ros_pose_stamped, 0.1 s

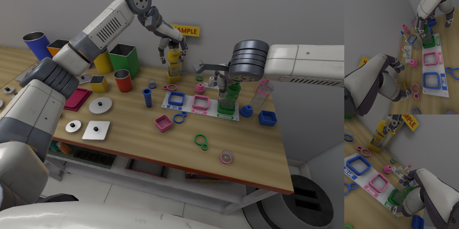R 560 -52 149, 6 -5 -100, 99 16 5, 64, tips 15 7 124, 24 86 126, 6 86 126, -10 41 63, -22 40 57. L 650 139 193, 0 0 -100, -50 87 0, 54, tips 15 -12 124, 23 -81 125, 7 -81 125, -10 -40 66, -21 -39 60. Base. Camera 124 17 531, 60 14 -79, 23 -97 0
right_pose: {position: {x: 0.5600, y: -0.0525, z: 0.1494}, orientation: {x: 0.649, y: 0.760, z: 0.000, w: 0.040}}
right_gripper: {position: 0.0645}
right_thumb: {thumb_x: 0.0150, thumb_y: 0.0067, thumb_z: 0.1244}
right_index: {index_x: 0.0236, index_y: 0.0862, index_z: 0.1255}
right_middle: {middle_x: 0.0063, middle_y: 0.0861, middle_z: 0.1257}
right_ring: {ring_x: -0.0097, ring_y: 0.0410, ring_z: 0.0626}
right_little: {little_x: -0.0219, little_y: 0.0398, little_z: 0.0574}
left_pose: {position: {x: 0.6500, y: 0.1391, z: 0.1931}, orientation: {x: -0.258, y: 0.966, z: 0.000, w: 0.002}}
left_gripper: {position: 0.0539}
left_thumb: {thumb_x: 0.0154, thumb_y: -0.0123, thumb_z: 0.1242}
left_index: {index_x: 0.0233, index_y: -0.0811, index_z: 0.1254}
left_middle: {middle_x: 0.0065, middle_y: -0.0813, middle_z: 0.1254}
left_ring: {ring_x: -0.0098, ring_y: -0.0403, ring_z: 0.0661}
left_little: {little_x: -0.0214, little_y: -0.0390, little_z: 0.0597}
base: {forward: 0.0000, left: 0.0000, turn_left: 0.000}

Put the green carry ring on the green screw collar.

right_pose: {position: {x: 0.5296, y: -0.0358, z: 0.1238}, orientation: {x: 0.713, y: 0.701, z: -0.002, w: 0.031}}
right_gripper: {position: 0.0646}
right_thumb: {thumb_x: 0.0154, thumb_y: 0.0067, thumb_z: 0.1246}
right_index: {index_x: 0.0235, index_y: 0.0859, index_z: 0.1254}
right_middle: {middle_x: 0.0064, middle_y: 0.0864, middle_z: 0.1257}
right_ring: {ring_x: -0.0097, ring_y: 0.0409, ring_z: 0.0646}
right_little: {little_x: -0.0217, little_y: 0.0398, little_z: 0.0582}
left_pose: {position: {x: 0.6498, y: 0.1390, z: 0.1933}, orientation: {x: -0.258, y: 0.966, z: 0.000, w: 0.003}}
left_gripper: {position: 0.0538}
left_thumb: {thumb_x: 0.0155, thumb_y: -0.0121, thumb_z: 0.1242}
left_middle: {middle_x: 0.0065, middle_y: -0.0820, middle_z: 0.1254}
left_ring: {ring_x: -0.0098, ring_y: -0.0403, ring_z: 0.0653}
left_little: {little_x: -0.0208, little_y: -0.0392, little_z: 0.0592}
